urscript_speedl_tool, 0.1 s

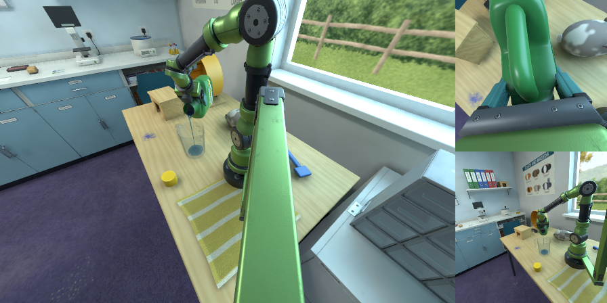R -149 333 663, 8 80 60, 99 0 -13, 80. Camera 549, 0 71 71, 100 0 0

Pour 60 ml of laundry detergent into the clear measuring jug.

speedl(in_tool([0.002, -0.010, 0.015, -0.02, -0.23, -0.03]), a=5)
rq_move(63)
